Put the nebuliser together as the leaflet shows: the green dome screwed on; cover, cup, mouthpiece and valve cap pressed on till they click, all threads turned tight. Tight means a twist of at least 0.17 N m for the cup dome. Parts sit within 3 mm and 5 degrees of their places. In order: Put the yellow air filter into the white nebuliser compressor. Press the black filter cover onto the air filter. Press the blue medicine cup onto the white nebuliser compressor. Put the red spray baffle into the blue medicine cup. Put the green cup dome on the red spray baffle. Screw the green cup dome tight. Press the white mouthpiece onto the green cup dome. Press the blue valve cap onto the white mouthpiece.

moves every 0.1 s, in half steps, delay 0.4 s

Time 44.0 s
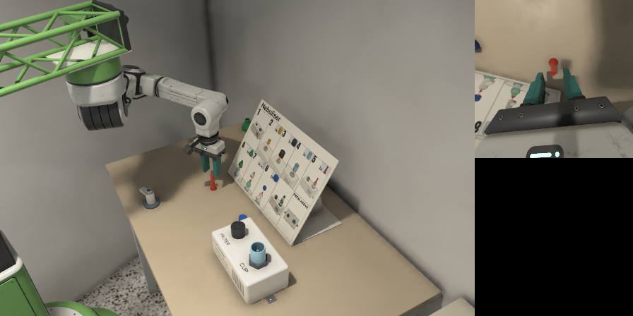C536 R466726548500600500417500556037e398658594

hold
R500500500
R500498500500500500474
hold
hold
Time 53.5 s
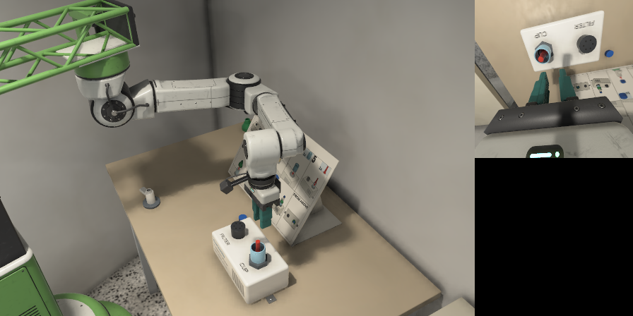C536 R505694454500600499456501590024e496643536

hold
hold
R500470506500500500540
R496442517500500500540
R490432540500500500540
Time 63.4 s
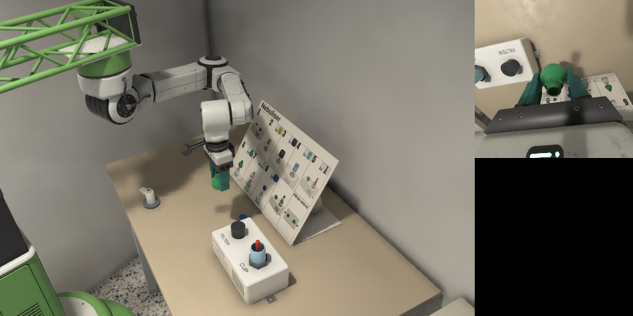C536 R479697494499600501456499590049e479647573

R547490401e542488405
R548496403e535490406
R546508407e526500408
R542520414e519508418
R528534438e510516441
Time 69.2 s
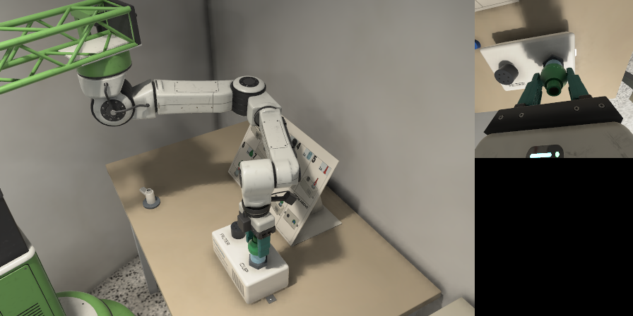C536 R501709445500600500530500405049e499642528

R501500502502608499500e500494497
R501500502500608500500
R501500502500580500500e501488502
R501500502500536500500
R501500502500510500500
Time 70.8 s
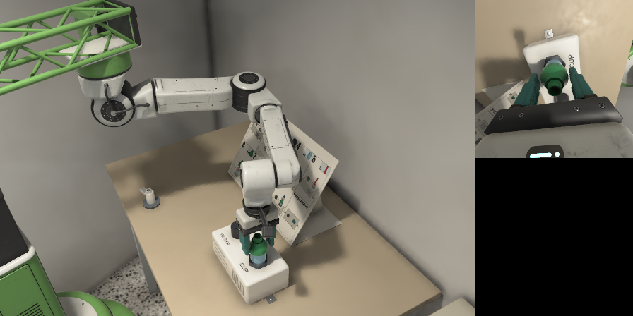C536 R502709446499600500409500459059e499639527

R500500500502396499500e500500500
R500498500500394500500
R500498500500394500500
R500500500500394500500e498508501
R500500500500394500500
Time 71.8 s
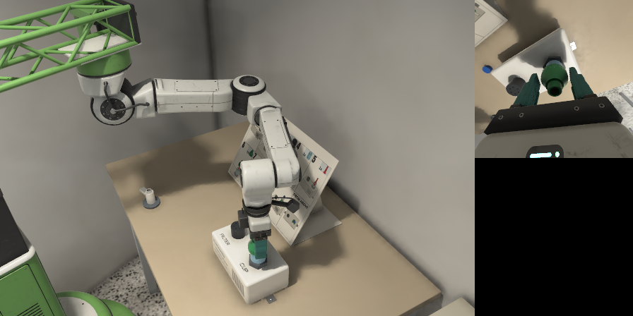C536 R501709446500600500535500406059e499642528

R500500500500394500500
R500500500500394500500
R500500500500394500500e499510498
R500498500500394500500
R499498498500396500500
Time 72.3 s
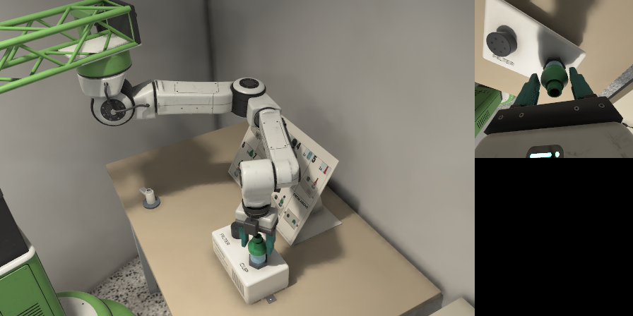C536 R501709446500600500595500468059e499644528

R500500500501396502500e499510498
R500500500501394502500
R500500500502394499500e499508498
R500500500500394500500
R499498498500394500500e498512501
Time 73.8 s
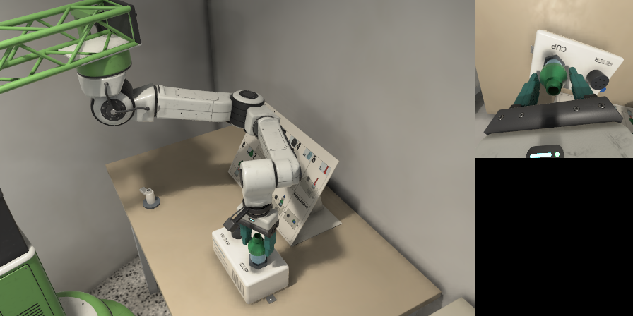C536 R501709446500600500410500544059e497655528

R500500500500500500460
hold
R500498500500500500460
R500498500500500500460
R500498500500500500490
R500498500500500500490
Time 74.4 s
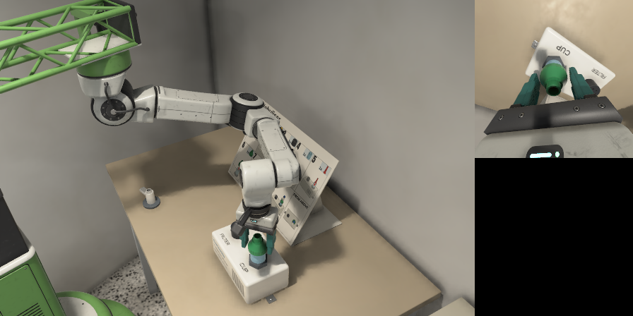C536 R501709446500600500407500536052e497655528

R500498500500500500490
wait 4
R500498500500546500500e503488497
R500500500500592500500
R498500501500610500500e504478499
R498500501500612500500
R498500501500614500500
R498500501500612500500e504480499
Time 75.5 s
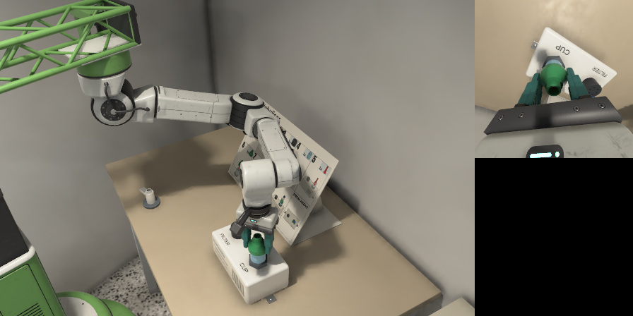C536 R502709445500600500412500548049e497655528

R498500501500612500500
R497500503500612500500
R497500503500612500500e501488502
R497500503500612500500
R498500504500612500500e501488504
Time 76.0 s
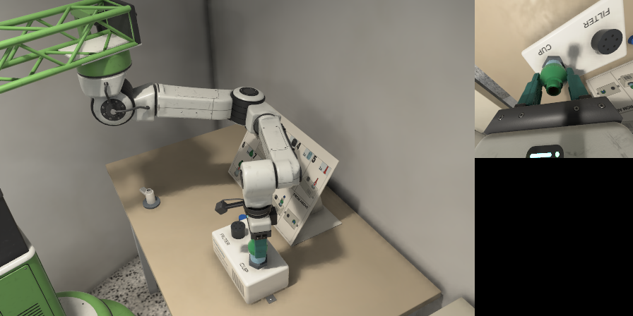C536 R502709445500600500496500600049e498650528

R498500504500612500500
R498500504501612502500e501488502
R500500506501612502500
R500500506501612502500e501486502
R500500506501612502500
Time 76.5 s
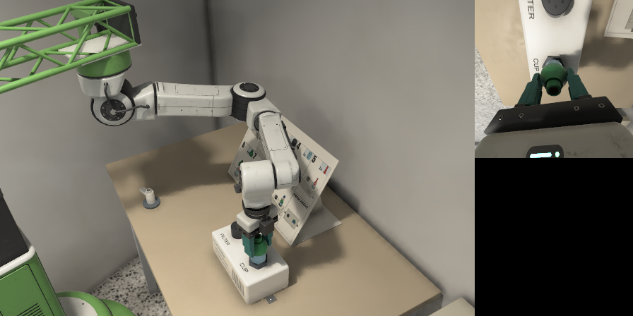C536 R502709445500600500589500546049e499646527

R500500506501612502500
R501500504501612502500e501488502
R501500504500612500500
R502500506502612499500
R502500506502612499500e502488499
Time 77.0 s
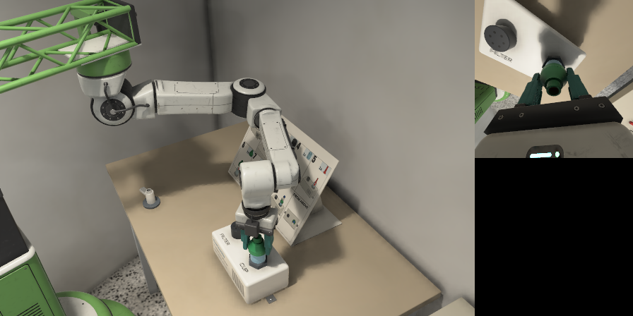C536 R501709445500600500590500455049e499644527

R503500503502612499500
R503500503502612499500
R503500503500604500500e500492500
R503498503500566500500
hold
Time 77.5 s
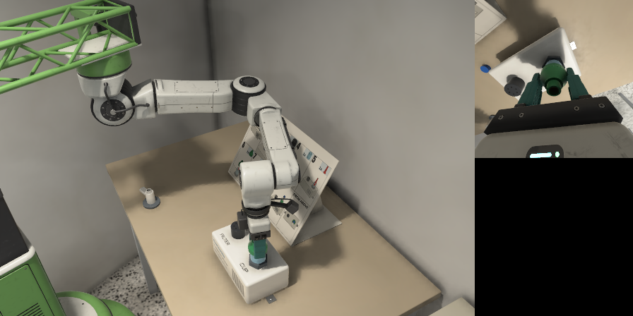C536 R501709445500600500507500400049e499642527

hold
hold
R501498502502500499510
hold
hold
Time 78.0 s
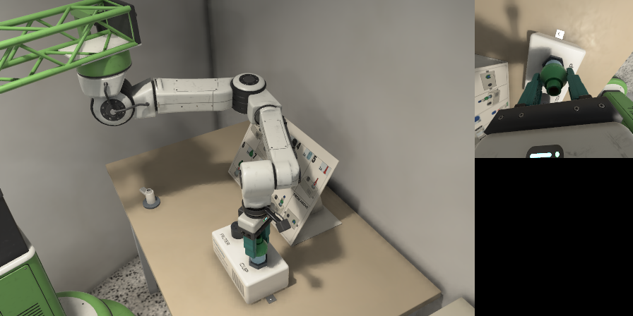C536 R501710445499600500440499420049e499640527

R501498502500498500500
hold
hold
R500500500500476500500
R500500500500434500500
R500500500502404499500e500504500
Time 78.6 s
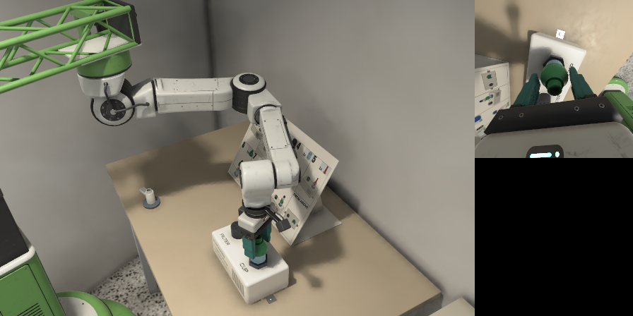C536 R501709446499600500440500420059e499640527

R500500500502394499500
R499500498500392500500e500502500
R500500500500392500500
R500498500500392500500
R500498500500392500500e499510498
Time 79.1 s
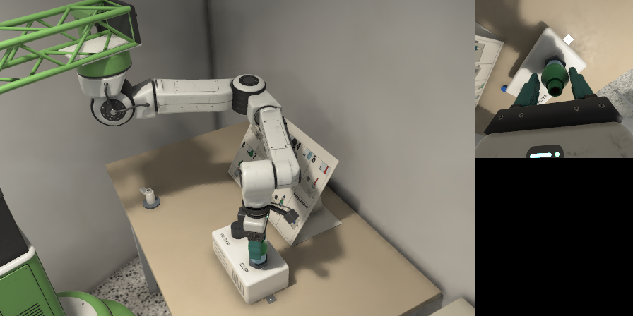C536 R501709446500600500497500400059e499642527

R500500500500394500500
R500500500500394500500e500502500
R500500500501392502500
R499498498501392502500
R499500498500392500500e499508498
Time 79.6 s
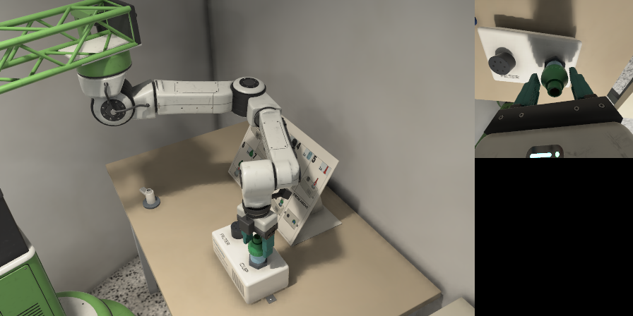C536 R501709446500600500577500436059e499643528

R500500500502392499500
R500500500502394499500
R500500500500394500500e498512501
R498498501500392500500
R500498500500392500500e498510501
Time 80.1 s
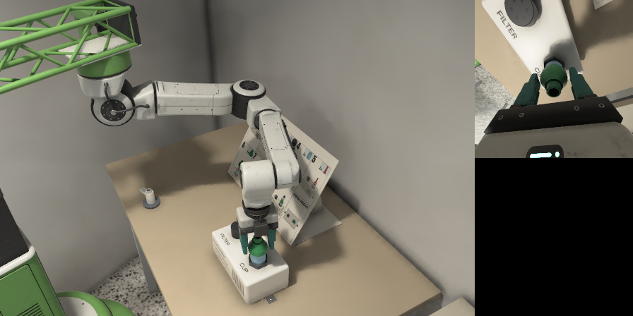C536 R501709445500600500596500529059e499645528

R500500500500392500500
R500500500500392500500e497514500
R500500500500394500500
R500500500500394500500e498508501
R500500500500392500500
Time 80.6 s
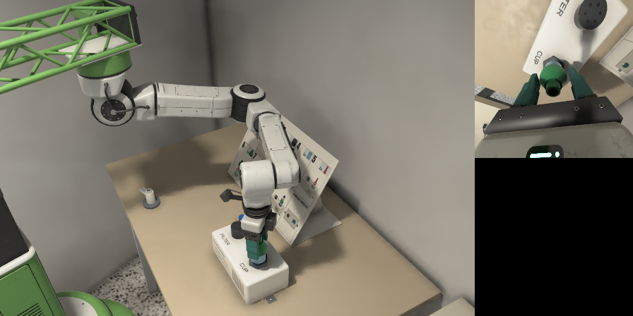C536 R501709445500600500528500596059e498648528

R500498500500392500500
R499500498500392500500e496518498
R498500501500394500500
R500500500500418500500
R500500500500458500500
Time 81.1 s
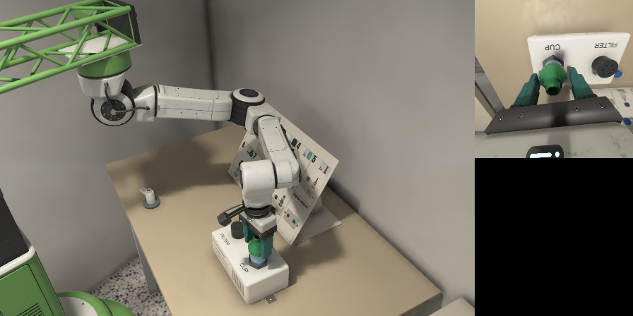C536 R502709445500600500427500568059e497653528

hold
hold
R500498500500500500460
R500498500500500500460
R500500500500500500460
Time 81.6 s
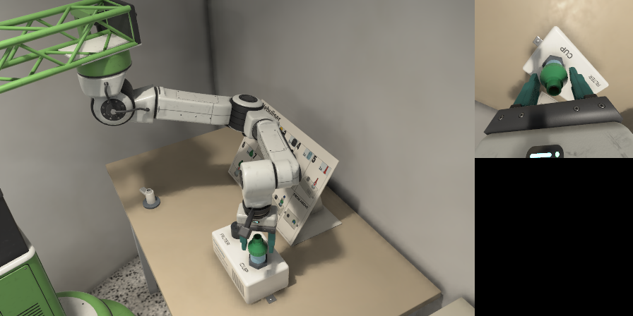C536 R501710446500600500401500517059e496657528

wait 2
R500498500500502500460
R500498500500502500490
R500498500500500500490
R500498500500500500490
hold
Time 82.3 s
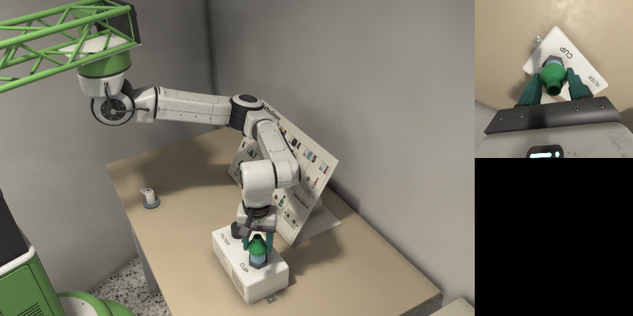C536 R501710446500600500401500517050e496657528

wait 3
R500500500500544500500e504484499
R500500500500588500500
R500500500500604500500
R498500501500606500500e504480499
R497500500500608500500
R497500500500608500500
R497500500500606500500e503484500
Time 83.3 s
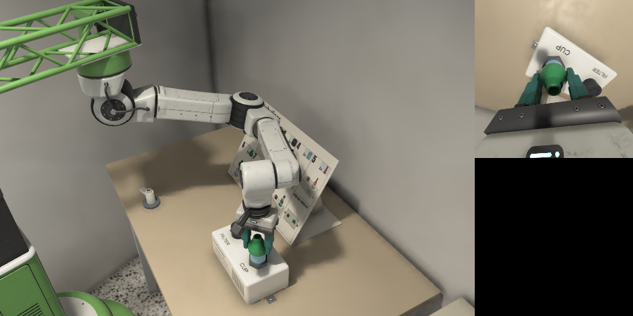C536 R502710446500600500412500547050e497654528

R497500503500606500500
R497500503500608500500
R497500503500608500500e501488502
R497500503500608500500
R497500503501602502500e503484503
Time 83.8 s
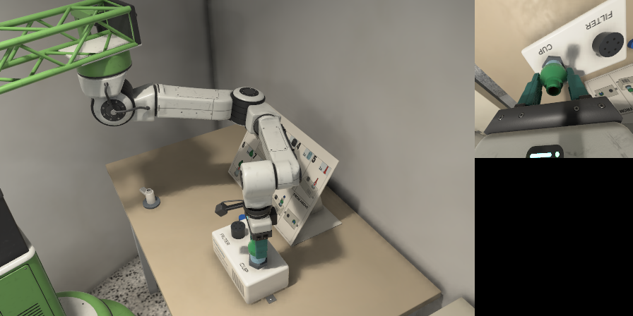C536 R502710445500600500500500600050e498649528

R498500504501578502500
R497500505501552502500
R497500505501540502500
R498500507501538502500
R500500506501538502500
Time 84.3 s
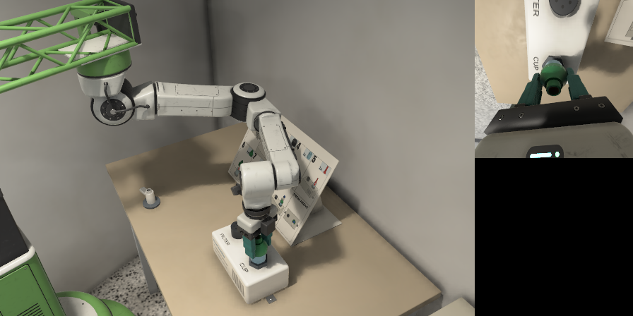C536 R502710445500600500577500563050e498647527

R500500506501536502500
R500500506501524502500e500494500
hold
hold
hold
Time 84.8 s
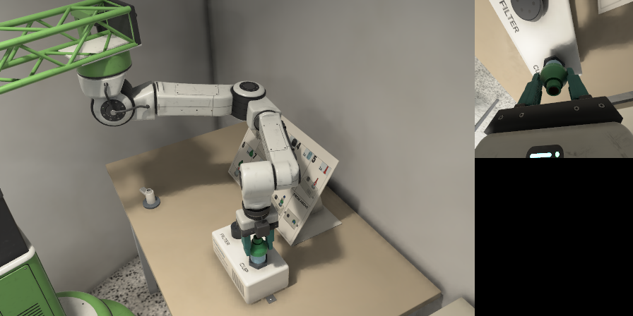C536 R501710445500600500597500524050e499646527

R500500500500500500500
hold
hold
hold
R500500500500500500513
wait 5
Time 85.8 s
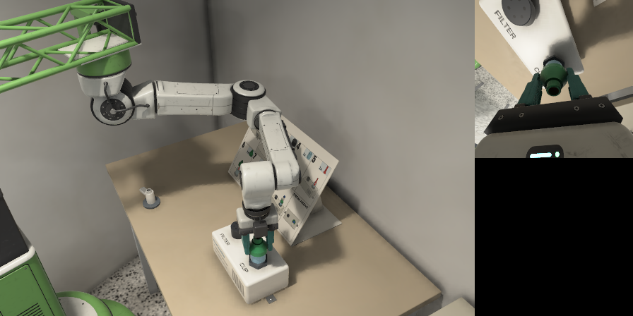C536 R501710445500600500598500517049e499645527

hold
hold
R500474503
R500448506
R500428503
R498422501e503454497
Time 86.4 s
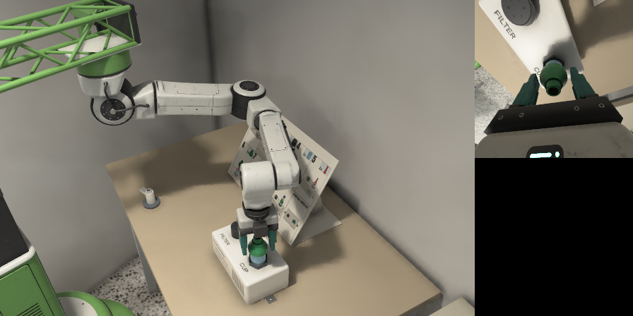C536 R501710445500600500599500517062e499646527

R499430498e506454495
R499450498
R500478500
R500496500
hold
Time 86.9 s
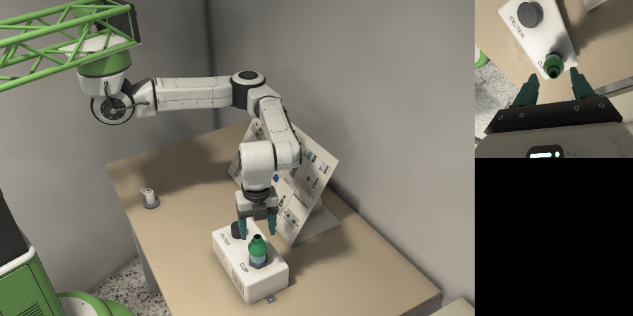C536 R501694445500600500598500517062e499638528

hold
hold
hold
hold
B497499500
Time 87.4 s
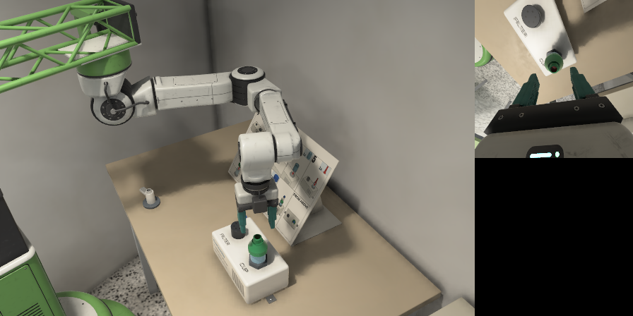C536 R501690445500600500598500517062e499635528

B489497501
B478494502
B467492503
B458489503
B450486504
B444485504
B440485504
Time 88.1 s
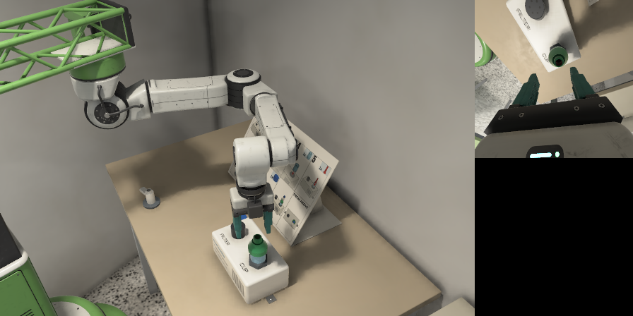C536 R497690440500600500598500518062e496635524

B439484505
B441484505
B445485504
B451487504
B460490503
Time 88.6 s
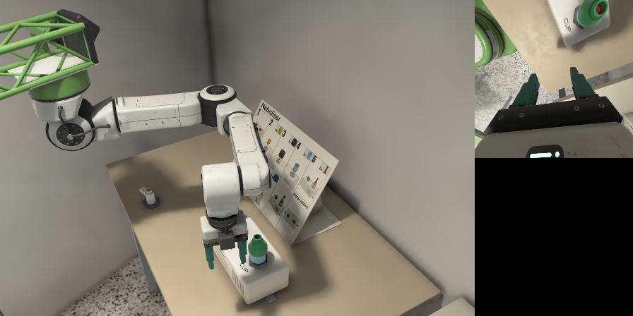C536 R479690413500600500598500519062e475635496

B470492502
B481495501
hold
hold
hold
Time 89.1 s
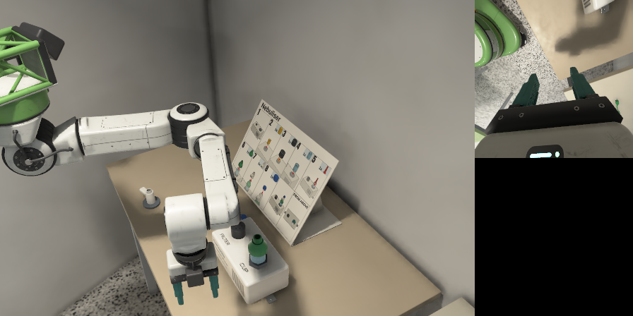C536 R466690394500600500598500521062e461635476

hold
hold
R500494500500500500492 B500500500
R498468501
R497440505
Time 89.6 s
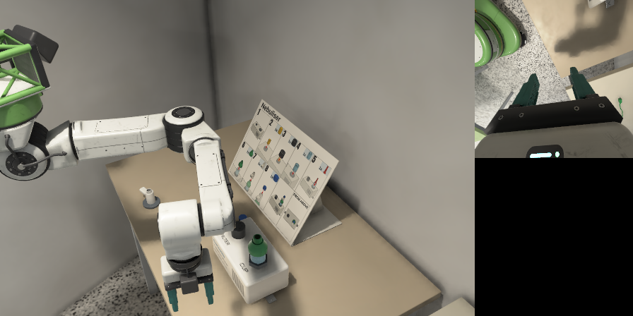C536 R465690392500600500598500521062e460635474

R491420520500498500500
R485412533500496500500e491450530
R477422554500494500500e485454548
R468440572501492502500e479468566
R462468587501492502500e471484582
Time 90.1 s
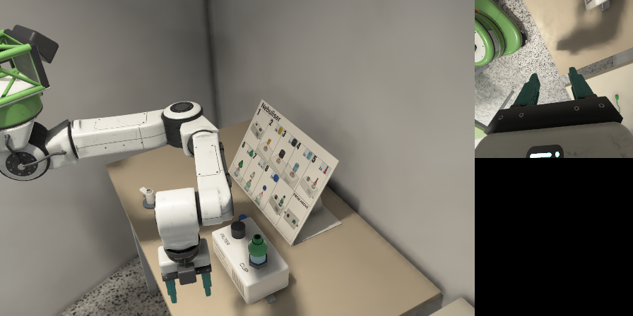C536 R465682393500600499598500521055e460631475

R457490596501490502500e463496594
R456508602500490500500
R456520602500490500500
R458532598501490502500
R457538596501492502500
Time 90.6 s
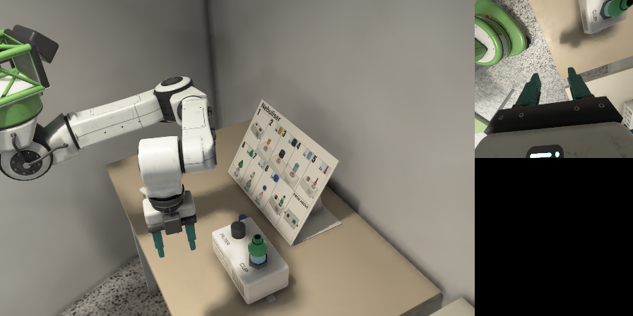C536 R457666411500600500596500527054e455622490

R459544595501492502500e426534596
R460546594501490502500
R459548592501490502500
R460548591500490500500
R461550591500492500500
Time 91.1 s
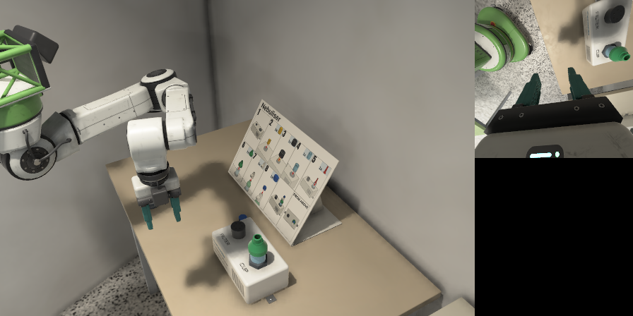C536 R446674437500600499594500535054e441628516

R460550591501492502500e375538568
R460550591501490502500e366530557
R462550590502490499500
R462550590502490499500
R460550591501490502500
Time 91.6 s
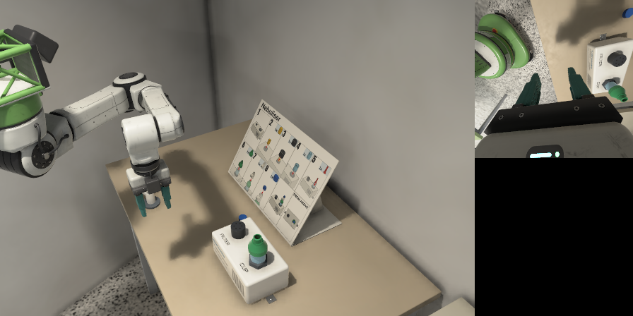C536 R435687462500600499590500543054e414640539

R462548593501490502500
R463548591500492500500
R465550593500492500500
R466550595502490499500e384502478
R467548593502490499500
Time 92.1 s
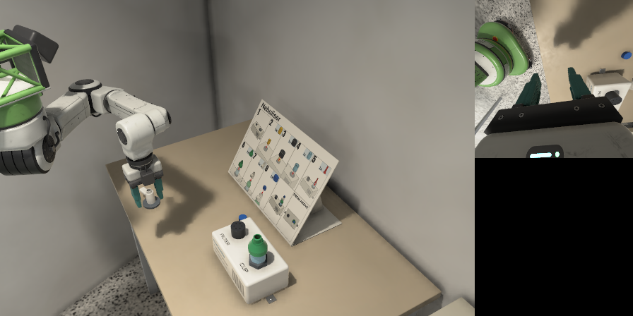C536 R424702489500600500585500552054e368650550

R470548594501492502500
R477548593501494502500
R484548588502496499500
R487546567
R492540545
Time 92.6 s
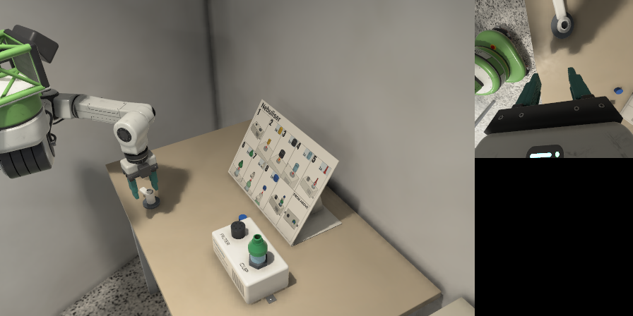C536 R415716514500600499581501559054e338652544

R496522521
hold
R500500500
hold
hold
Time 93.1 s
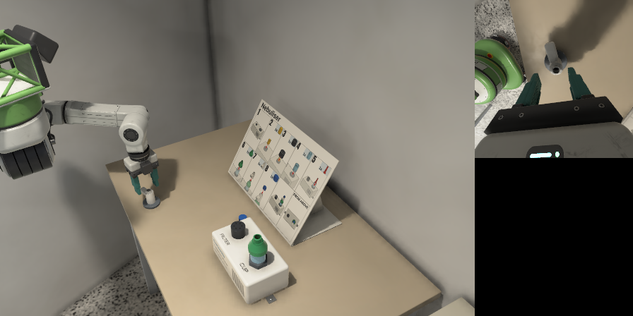C536 R412726530500600500580500560054e331655540

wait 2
R504524502500490500494
R505550503500482500489
R506558501498486501500
R501548502500492500500
R500528500
hold
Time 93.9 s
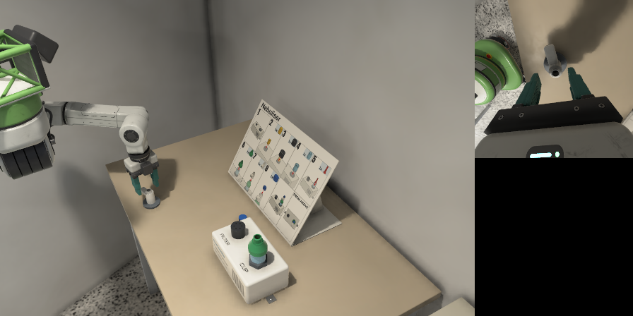C536 R412728530500600500578500563054e331657540

hold
R500498500500500500460
R500500500500500500460
R500500500500500500465
hold
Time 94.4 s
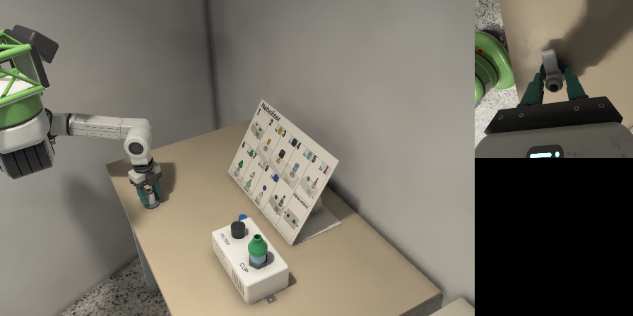C536 R413739530500600500573500568043e332663538

hold
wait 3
R500470500
R503442497
R517432483500496500500e518464519
R535436467498492501500
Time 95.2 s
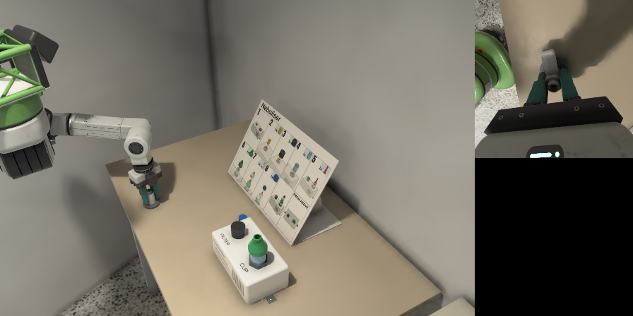C536 R413738530500600500573500568029e332663538

R554440449498482501500
R565448437500472500500
R571456429501468502500
R576460428500466500500
R577462427500464500500e618508512
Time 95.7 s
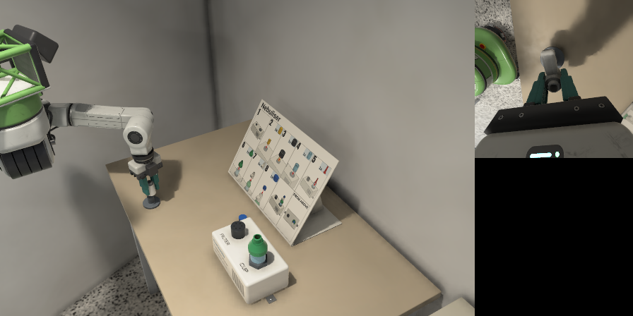C536 R417726527500600500571500570029e336657542

R575466427498464501500e620502506
R575468427498464501500
R576468426500464500500e622498489
R576468426500464500500e622472486
R576470426500464500500e620462480
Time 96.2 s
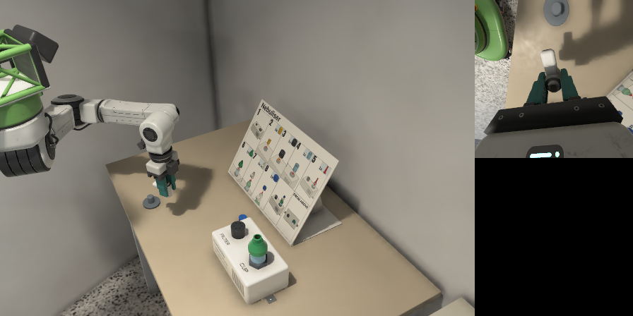C536 R438712507499600500545500589029e370659548

R577470427500464500500e614474469
R577470427500464500500e610488458
R576468426500464500500e603488453
R576470426500464500500e600486445
R576470426500464500500e591482444
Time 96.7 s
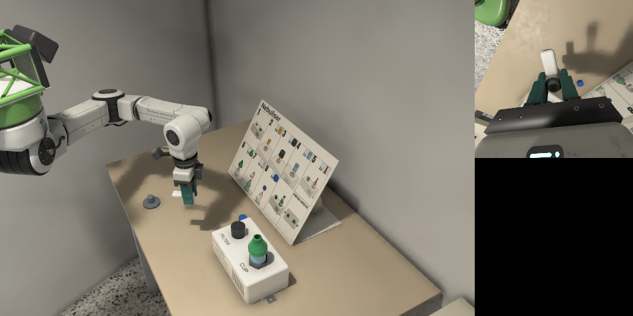C536 R458704487499600500513500599029e402654542

R575470427500464500500e586480438
R575470427500464500500e583482431
R577472427500466500500e577478427
R576480428502472499500e571478425
R571488432500480497500e559482429
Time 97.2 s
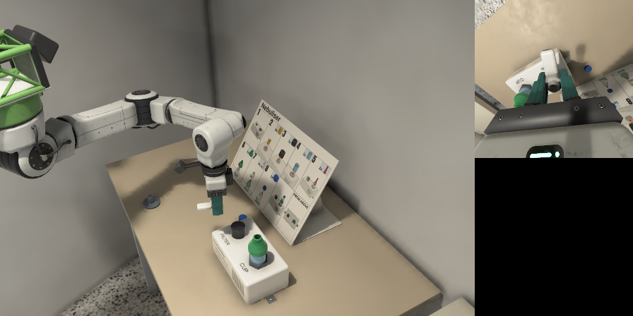C536 R477697469498600499483500598029e424650531

R554508449500488497500
R535522467
R516518485
hold
hold
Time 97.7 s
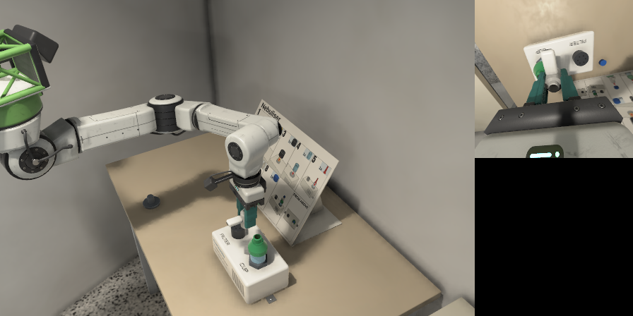C536 R498691448497600499455500589029e446645508

hold
hold
R500500500
hold
R500500500
